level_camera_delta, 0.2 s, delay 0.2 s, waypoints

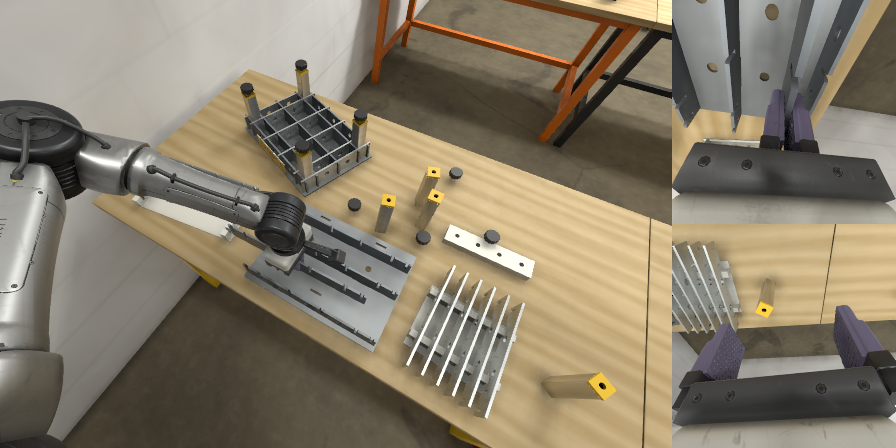R 539 394 53, 0 100 0, 92 0 -39, 94. L -93 593 246, -1 100 0, -48 0 -88, 5. Base. Head 23 60. Camera 704, 0 87 50, 100 0 0

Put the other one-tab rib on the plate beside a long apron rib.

R500500500500500500500 L543501462500502499495 B500500499 E498500
